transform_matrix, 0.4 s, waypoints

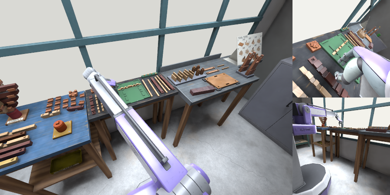R 806 85 881, 1 -1 -100, 18 -98 1, 29, tips 14 26 122, 24 70 123, 6 69 123, -8 31 79, -18 32 70. Base. Camera 32 138 1487, 67 -30 -68, -41 -91 0
matrix: 0.983 0.180 0.013 0.806 0.181 -0.984 -0.007 0.085 0.012 0.009 -1.000 0.881; gripper: 0.029; thumb: 0.014 0.026 0.122; index: 0.024 0.070 0.123; middle: 0.006 0.069 0.123; ring: -0.008 0.031 0.079; little: -0.018 0.032 0.070
base: 0.000 0.000 0.000

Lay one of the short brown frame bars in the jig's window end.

matrix: 0.998 -0.059 0.002 0.797 -0.058 -0.998 -0.007 0.112 0.003 0.007 -1.000 0.867; thumb: 0.015 0.026 0.122; ring: -0.008 0.031 0.078
